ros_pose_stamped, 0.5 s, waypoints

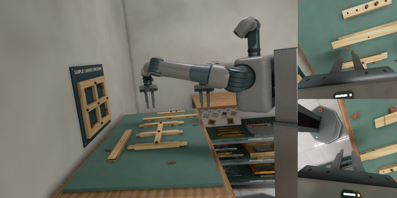R 412 -62 940, 0 0 -100, 99 15 0, 33. L 757 133 973, 0 -1 -100, -88 -48 1, 33. Base. Camera -336 1301 1314, 68 -72 -17, -74 -67 -12
right_pose: {position: {x: 0.4121, y: -0.0617, z: 0.9400}, orientation: {x: 0.651, y: 0.759, z: 0.001, w: 0.002}}
right_gripper: {position: 0.0331}
left_pose: {position: {x: 0.7566, y: 0.1332, z: 0.9728}, orientation: {x: 0.859, y: -0.512, z: 0.000, w: 0.004}}
left_gripper: {position: 0.0330}
base: {forward: 0.0000, left: 0.0000, turn_left: 0.000}

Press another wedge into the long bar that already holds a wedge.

right_pose: {position: {x: 0.3958, y: 0.0855, z: 0.9077}, orientation: {x: 0.920, y: 0.392, z: 0.001, w: 0.002}}
left_pose: {position: {x: 0.7564, y: 0.1346, z: 0.9728}, orientation: {x: 0.859, y: -0.512, z: 0.000, w: 0.003}}
base: {forward: 0.0002, left: -0.0001, turn_left: 0.000}
